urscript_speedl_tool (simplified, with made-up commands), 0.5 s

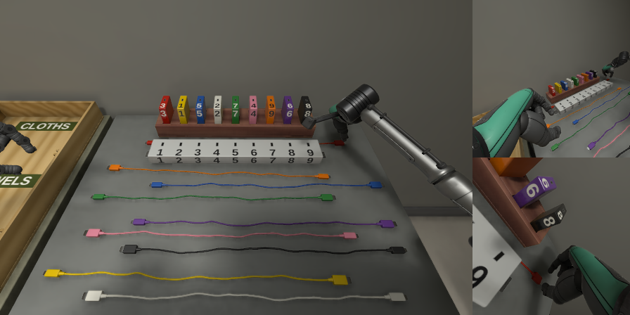R 318 472 498, 42 91 0, -3 1 100, 11, tips 16 28 124, 16 64 125, 6 43 74, -10 40 66, -21 39 59. L -365 289 246, 56 82 10, -19 25 -95, 13, tips 15 -27 125, 15 -66 126, 6 -44 75, -10 -40 66, -21 -39 60. Base. Head 0 44. Camera 520, 0 76 65, 100 0 0

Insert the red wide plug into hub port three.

right: speedl(in_tool([0.011, 0.001, 0.025, -0.01, -0.13, -0.01]), a=5)
right: rq_move(226)
right: set_thumb([-0.002, -0.002, 0.000])
right: set_index([-0.002, 0.005, 0.000])
right: set_middle([-0.002, 0.000, 0.000])
right: set_ring([0.000, 0.000, 0.000])
right: set_little([0.000, 0.000, 0.000])
left: speedl(in_tool([0.000, 0.000, 0.000, 0.00, 0.00, 0.00]), a=5)
left: rq_move(222)
left: set_thumb([0.000, 0.000, 0.000])
left: set_index([0.000, 0.000, 0.000])
left: set_middle([0.000, 0.000, 0.000])
left: set_ring([0.000, 0.000, 0.000])
left: set_little([0.000, 0.000, 0.000])
set_base([0.000, 0.000, 0.000])
set_head([0.00, 0.00])
